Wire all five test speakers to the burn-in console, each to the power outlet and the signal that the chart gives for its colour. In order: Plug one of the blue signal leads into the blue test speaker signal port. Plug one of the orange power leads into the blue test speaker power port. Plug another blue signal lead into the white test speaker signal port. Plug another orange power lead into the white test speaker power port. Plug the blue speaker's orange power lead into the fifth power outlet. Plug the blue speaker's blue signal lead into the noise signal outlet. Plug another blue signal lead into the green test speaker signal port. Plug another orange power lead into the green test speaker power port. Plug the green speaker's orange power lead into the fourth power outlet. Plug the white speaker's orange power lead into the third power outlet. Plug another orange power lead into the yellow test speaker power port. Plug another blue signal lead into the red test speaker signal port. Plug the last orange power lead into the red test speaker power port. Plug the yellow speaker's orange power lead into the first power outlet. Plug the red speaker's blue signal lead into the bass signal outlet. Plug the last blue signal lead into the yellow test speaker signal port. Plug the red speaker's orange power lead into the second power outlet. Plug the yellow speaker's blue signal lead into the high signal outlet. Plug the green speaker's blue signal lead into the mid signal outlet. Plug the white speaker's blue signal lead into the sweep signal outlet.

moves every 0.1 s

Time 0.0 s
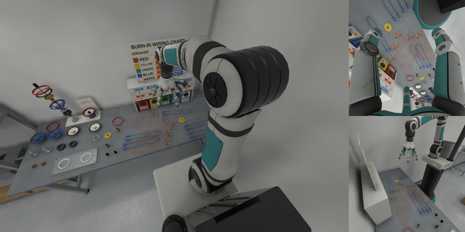C553 R489623379500600500406500467158t500410647i585472647m553573647r447573647l415472647e527530289

R501499499t500501500i498501500m501502499r499502499l502501500
Rt500505501i497501500m509512492r491512492l506502501
Rt500512503i497501500m509513491r491513491l519506505
Rt500513503i496501500m509512491r491512491l519506505
Rt500512503i495502501m507510492r493510492l519506504
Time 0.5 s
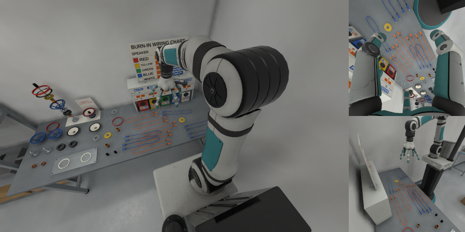C553 R489623379500600500406500467158t500422650i581474647m562585638r438585638l431478651e527530289

Rt500509501i494502500l519506502
Rt500507500i494502500l515505500
Rt500505500i494502500l512504500
Rt500506500i494502500l509503499
Rt500506499i494502499l508503498
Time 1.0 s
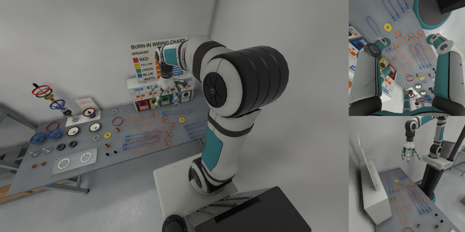C553 R489623379500600500406500467158t500433650i572477647m566590634r434590634l451484652e527530289

Rt500506499i494502499
Rt500506499l505502498
Rt500507499i498501500l505502498
Rt500507498l505501497
Rt500507498l505501497
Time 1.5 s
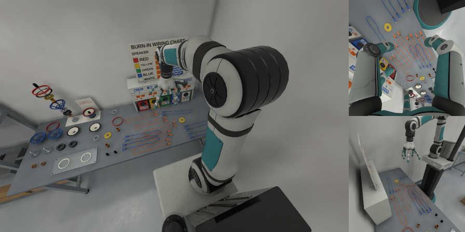C553 R489623379500600500406500467158t500443648i567479647m566590634r434590634l459487648e527530289

R502499499t500506497
R503499499t500506497
R503498499t500504498
hold
R502499499t500500501
Rt500499501
Rt500500501i499500500m500499500r500499500
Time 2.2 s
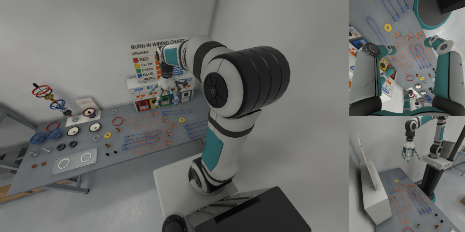C553 R490623379500600500406500467158t500450646i566479647m566590634r434590634l462487646e527530289

Rt500512503i493503504m493490509r508490509l502502503
Rt500535503i477509507m475467520r526467520l506506507
Rt500555496i465515508m460446522r541447522l510509508
Rt500561484i463516505m456441514r545442514l508508506
Rt500544482i478510502l508506502
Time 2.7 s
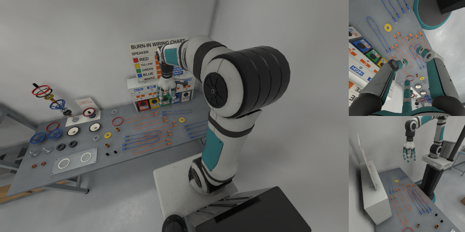C553 R490623379500600500406500467059t500500646i539490656m533546657r468547657l467494655e527530289

Rt500526484r518477499
Rt500507495i495502499m492490499r508489498l506503499
Rt500498500i467509485m477468482r522467482l537508482
Rt500484508i437516426m461446423r537445422l564513422
Rt500478505i464508378m479470375r520471374l535508374
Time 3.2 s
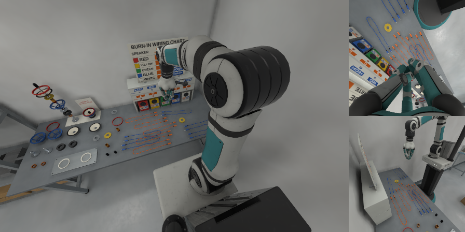C553 R490623379500600500406500467009t500521633i508496648m505506648r494507648l499497644e527530289

Rt500471506i501503374m501501372r501502371l495505374
Rt500473506i497501375r499521384l481517390
Rt500472514i496498380l478517402
Rt500471524i497498381r498525391l478516404
Rt500472529i497497382r496525391l478517405
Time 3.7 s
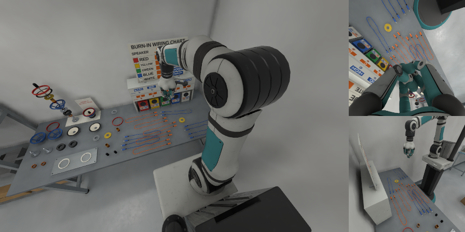C553 R490623379500600500406500467012t500522604i506503641m494498635r500485628l517489614e527530289

Rt500493515i500495383m499492396r508507401
Rt500506495m488477438r518489443
Ri500495383m498491486r508502492
Rm513511511r496516513
Rt500499509m513510511r494514513
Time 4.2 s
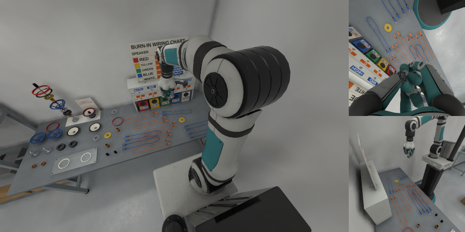C553 R490623379500600500406500467021t500532579i503503639m493499632r502485622l518503593e527530289

Rm514510511r497516513
Rt500495523m515510511r497516513
hold
Rr498516513
Rr498516513
hold
Rt500494523
Rt500494524r498516513
B501501500
B508504500
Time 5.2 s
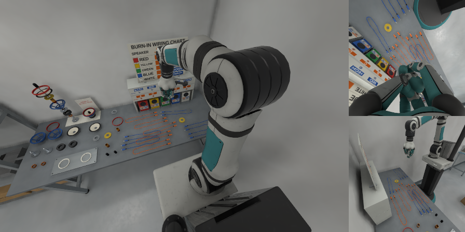C553 R490623379500600500406500467022t500534576i502504639m491500633r500487622l517504589e527530289

Rr498516513 B520509500
B532514500
Rt500494524r498516513 B539517500
Rr498516513 B540518499
Rr498516513 B536517499
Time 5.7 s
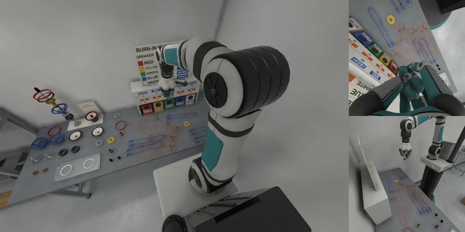C553 R490623379500600500406500467021t500534575i502505638m490502633r499488622l517504589e527530288

Rt500494525r498516513 B527513500
Rm520507511r498516512 B515507500
Rm520507511
Rr498516512
Rm519507511r498516512
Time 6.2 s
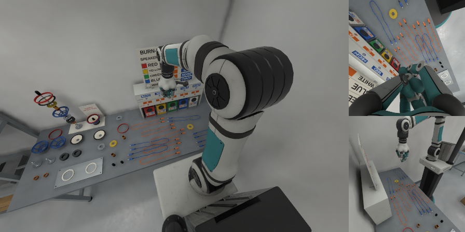C553 R490623378500600500406500467025t500535576i496506632m487512636r496492625l517504588e527530288

Rm519507511r498516512
Rm519508511r499517512
Rm521508508r499518512
Rt500496528m518511506r494516509
Rt500496529m517512505r492515508
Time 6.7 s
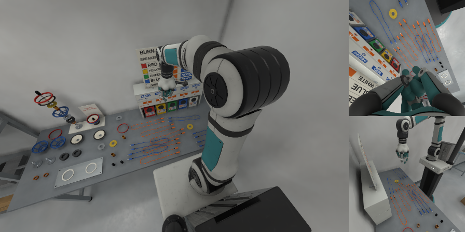C553 R490623379500600500406500467035t500533568i488514592m514524651r488510639l517505584e527530289

Rm514515504r493516507
Rt500496529m513516502r490515506
Rt500496530m498497498r498503503
Rm496494498r501499501
Rm494492498
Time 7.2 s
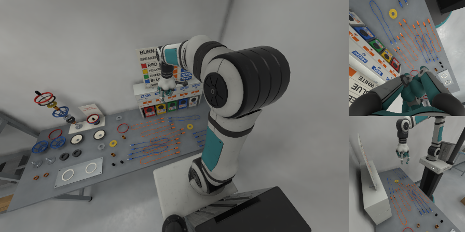C553 R490623379500600500406500467054t500533567i488514590m524533653r482525647l517505583e527530289

Rm496494497
Rm497495497
Rm497496497
Rm497496497
Rm497496497
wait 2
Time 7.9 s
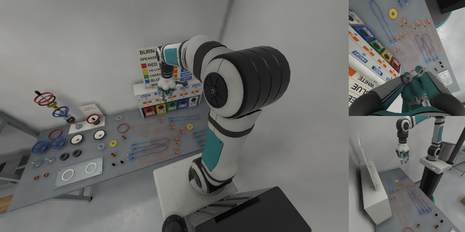C553 R490623379500600500406500467045t500533567i488514590m517523647r483523647l517505583e527530289

R502505502499500501500
R502513505497500503500
R502525511494501505500
R503535515492502507500
R504546519491502510500
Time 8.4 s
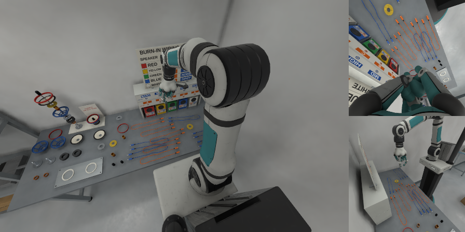C553 R490633383494599492405491469043t500532566i489514590m517523647r483523647l517505583e525533298

R504552521491503512500
R504554522492504512500
R504554522494504513500
R504554521496504513500
R504554521497505513500
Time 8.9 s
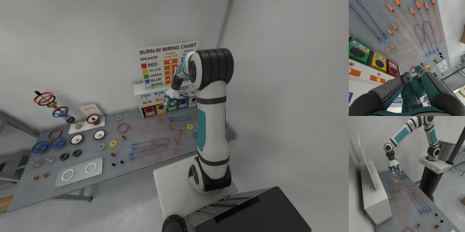C553 R490662394471593479408467477044t500533567i489514590m517523647r483523647l517505583e524546324

R503554521498505512500
R503555521499505512500
R503554521501506512500
R503554520502506511500
R503554520503506510500
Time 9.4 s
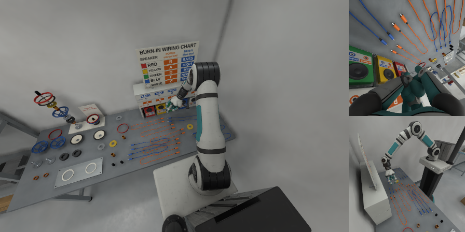C553 R491691405450585481416447487043t500532566i489514590m517523647r483523647l517505583e528566345

R502553520504506509500
R502548519505506508500
R501540516505506506500
R501529511504504504500
R501517506503502503500
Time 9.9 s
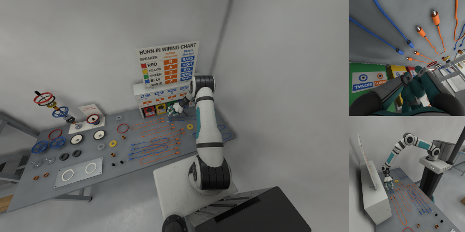C553 R491714415438578490422438491044t500533567i489514590m517523647r483523647l517505583e531587355

R501507503
R500501501501501500500
hold
R500499499
hold
hold
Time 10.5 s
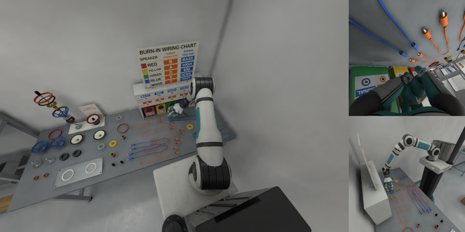C553 R491717416438578492423437491044t500533567i489514590m517523647r483523647l517505583e532589356

R500499499
R499499499
hold
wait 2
R501504499500501500500
R502510500500502500500
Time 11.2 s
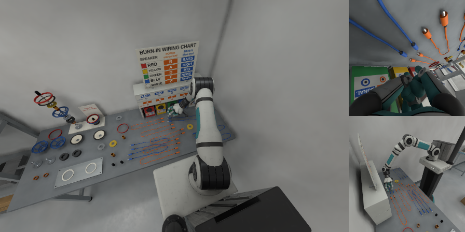C553 R491717416438578493423437491043t500532566i489514590m517523647r483523647l517505583e532589356

R502517500500502500500
R502522500501502500500
R502521500
R501516499500501500500
R501509499
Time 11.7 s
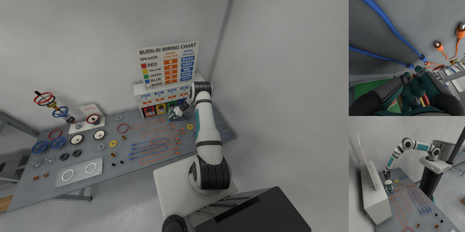C553 R492727416437578495423437493044t500533567i489514590m517523647r483523647l517505583e532597358

R500505499
hold
hold
hold
Rm495493501r505493501
Rm492489497r508489496
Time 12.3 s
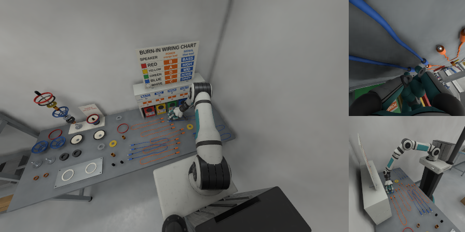C553 R492729416437578495422437493043t500533567i489514590m516522647r484522647l517505583e532598359

Rm492489496r508488495
Rm490486491r510486491
Rm490486491r510486491
Rm490487490r510487490
Rm488488490r511488490
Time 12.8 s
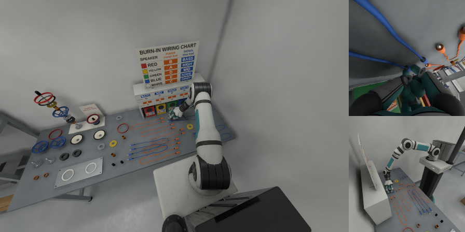C553 R492728417437578495423437493026t500532566i489514590m511511644r489510643l517505583e532598359

Rm487490490r513490490
Rr514493492
hold
hold
Rm504507500r495507500
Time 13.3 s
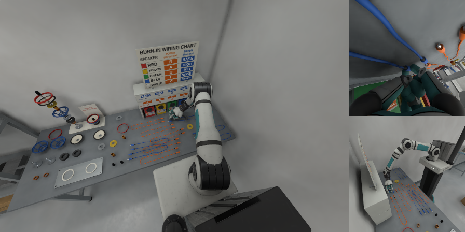C553 R491728417437577495423437493025t500533567i489514590m511509642r490509642l517505583e532598359

Rm503508500r496507500
Rm502508499r497508500
R501500499m502508499r497508499
Rm505507499r496507499
Rm505507503r494509503
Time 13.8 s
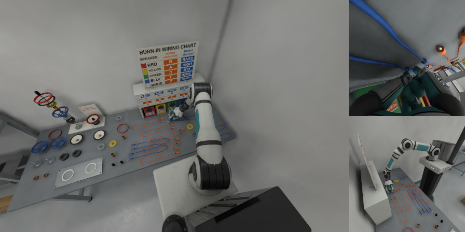C553 R492729416437578495423437493037t500532566i489514590m515519641r486518640l517505583e532598359

Rm503504504r497505505
Rm499500503r500501503
Rm499500503r501500503
hold
hold
R500496499
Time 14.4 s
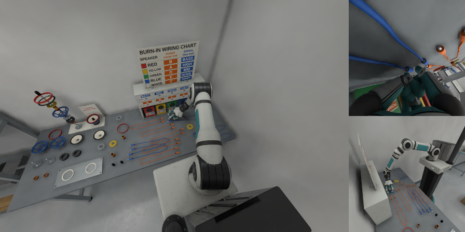C553 R492729416437578495422437493044t500533567i489514590m517523646r483523646l517505583e532598359

R500493499
R500487499
R500481499
R500478499
R499479499
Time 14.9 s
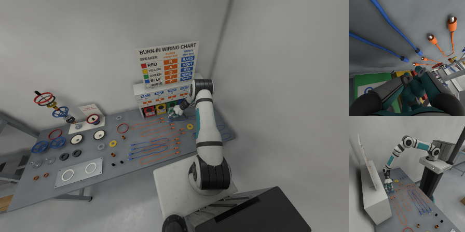C553 R492721416437578495422437493044t500533567i489514590m517523646r483523646l517505583e532592357

R499483499
R499488499
R500494499500500501500
hold
hold
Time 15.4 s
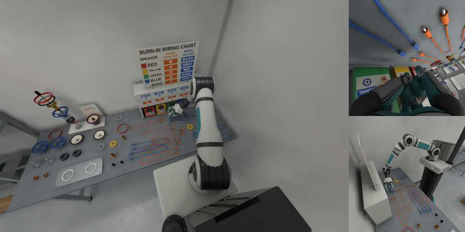C553 R491717416437577495423437494044t500532566i489514590m517523646r483523646l517505583e532588356

hold
R502503500497501499500
R505509501493502499500
R507516502491502498500
R508521501490502498500t500497531
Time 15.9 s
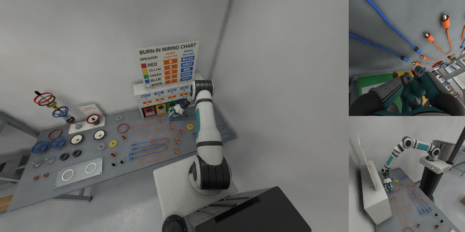C553 R493722417438578488421438502045t500533567i489514590m517523646r483523646l517505583e532593358

R505519500493501498500
R502515500
R501509500499500500500
R501505499
hold
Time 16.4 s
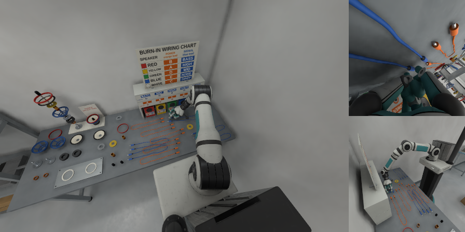C553 R494728417439578484421439505044t500532566i489514590m517523646r483523646l517505583e533602360

hold
R500499499
hold
Rm495493501r505493501
Rm494492500
Rm492490497r508490497
Rm491488494r510486492
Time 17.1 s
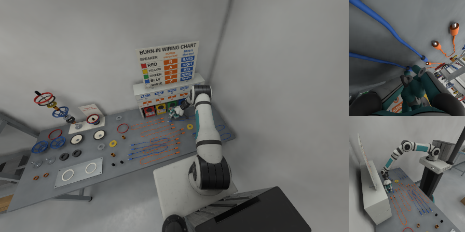C553 R494728417439578485421439505033t500533567i489514590m511515646r488519647l517505583e533602360

Rm490486491
Rm489487490
Rm487489490
R501501499m485492489
Rm482494489
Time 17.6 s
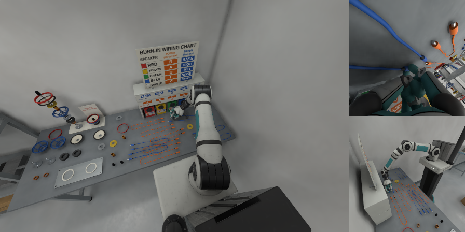C553 R494728417439578485421439505024t500533567i489514590m508505640r489513644l517505583e533602360

Rm482495489
Rm483497491
Rm485499493
hold
Rm490501496r505496497
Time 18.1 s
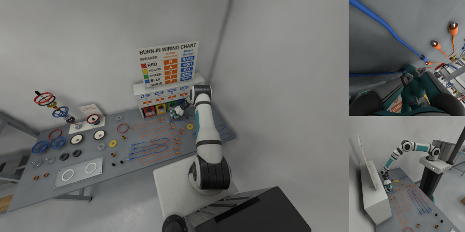C553 R494728417439578485421439505021t500532566i489514590m504500637r487514644l517505583e533602360

Rm505507500r495507499
Rm505506500
Rm506506500r495506499
Rm506506500r495507499
Rm507512506r498505502
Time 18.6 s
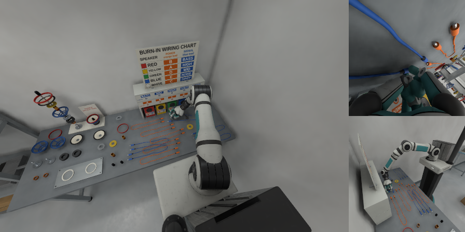C553 R494728417439578484421439505034t500533567i489514590m510508636r481522643l517505583e533602360

Rm508515508r500503503
Rm505511507r502500503
Rm503507505r502499502
Rm502504504
Rm501503503
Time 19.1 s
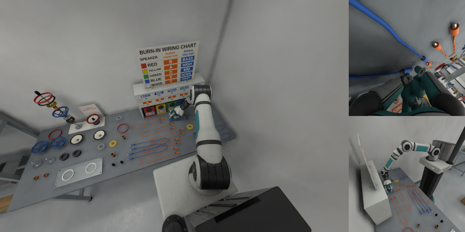C553 R494728417439578484421439505044t500532566i489514590m517522646r483523646l517505583e533602360

hold
hold
R500496499
R500493499
R500487499503500500500
R500483499505500501500
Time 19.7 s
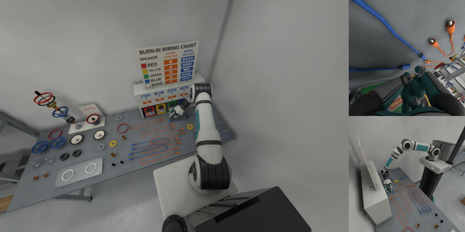C553 R494725417439578487421439504045t500534567i489514590m517523646r483523646l517505583e533599359

R500480498507500501500
R500480498508500501500
R499483498508500501500
R500489498506500501500
R500495499
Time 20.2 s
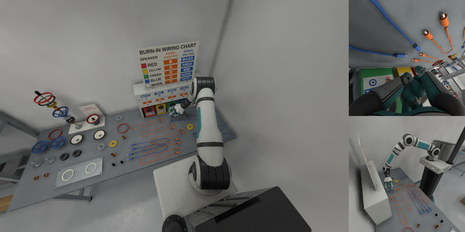C553 R494717417438578496422437496044t500533566i489514590m517523646r483523646l517505583e533588356

R500498500501500500500
R500499499
hold
R501499499501499500500
R501501501502495501500
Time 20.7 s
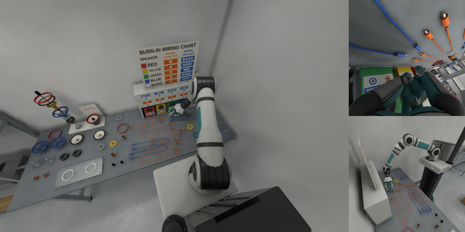C553 R494717417438578496422438494044t500533566i489514590m517523646r483523646l517505583e533587356

R502504504504489501500
R504509508507481502500
R505513510510474502500t500498531
R504516509509476502500
R502516506507482501500
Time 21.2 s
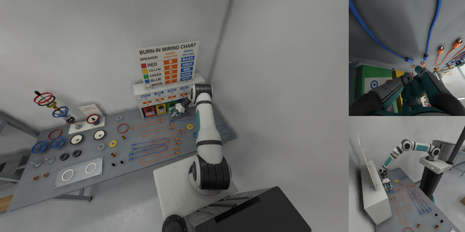C553 R496723421439577484433438459045t500533567i489514590m517523646r483523646l517505583e534600359

R501514502504490501500
R501511500
R501507499t500496530
R500503500t500496530
R500501500
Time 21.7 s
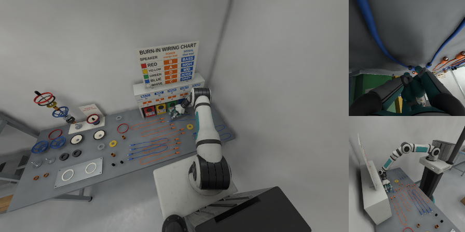C553 R496728421439577482436439454044t500532566i489514590m517523646r483523646l517505583e534607360

hold
hold
R500499499
Rm495493501r505493501
Rm495493500r506493500
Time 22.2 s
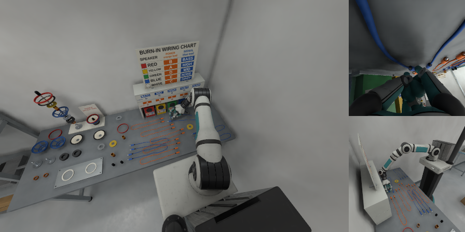C553 R496728421439577482436439454041t500533567i489514590m516521647r484521647l517505583e534607360

Rm492489496r508489496
Rm490486492r510487493
Rm491487492r509487493
Rr510489493
Rm494492495r512490491
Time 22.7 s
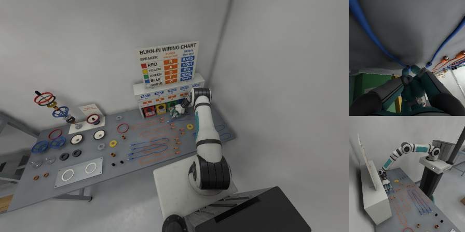C553 R496728422439577482436439454026t500532566i489514590m511513644r490508643l517505583e534607361

Rr512493492
Rm494494496r511495493
Rr510497495
hold
Rm493494496
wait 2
R501499499
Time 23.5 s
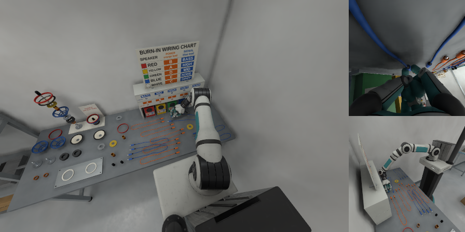C553 R495728422439577482436439454024t500532566i489514590m511512644r490507642l517505583e534607360

R501496499500499499500
R501489498500500498500
R501481498500501497500
R503473496498504491500
R504468494497507484500
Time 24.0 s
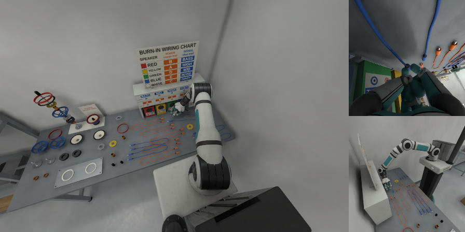C553 R497719420446583483428445458023t500534567i489514590m512509643r491505641l517505583e532598359

R506466491498512476500
R507468488500516471500
R509472488504519472500
R511477489508520474500
R514483492510520479500
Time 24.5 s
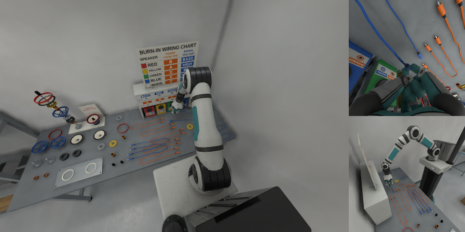C553 R503705416486599500402486484022t500532566i488514590m512509643r491505641l517505583e523571347

R516489495512520484500
R520494497514520489500
R524499499515521495500
R527503500515522500500
R525504501513521504500
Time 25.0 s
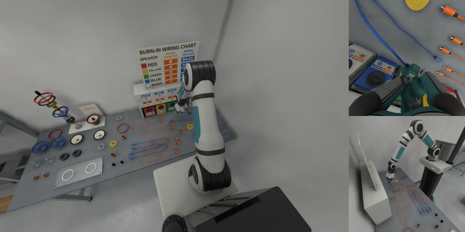C553 R515705416502597526402496521023t500534567i488514590m512509643r491505641l517505583e522562341

R521504501511518507500
R519504502509516508500
R521506503510517509500
R524510507513522514500
R527515511515526519500
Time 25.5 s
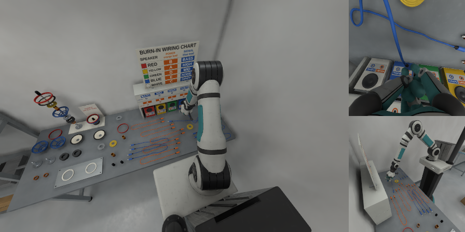C553 R526709419496589545419470551023t500533566i488514590m512509643r491505641l517505583e529562342

R524516514514523521500
R516516515510518521500
R508513516506512518500
R503510517503507513500
R499509517501503508500
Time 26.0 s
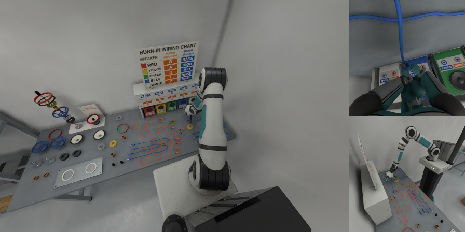C553 R531716429483579558447442563023t500534567i488514590m512509643r491505641l517505583e538573349

R497508516500501504500
R496505513
R497502508
R499500503
hold
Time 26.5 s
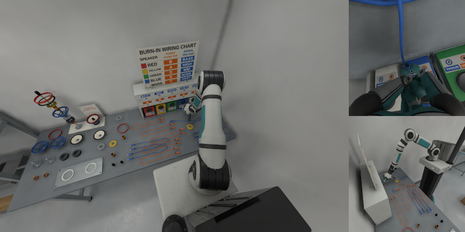C553 R529718434481579558449441563023t500533566i488514590m512509643r491505641l517505583e538577351

hold
R500499502500501503500
R500498505498502506500
R500498507496503508500
R500498508495504509500
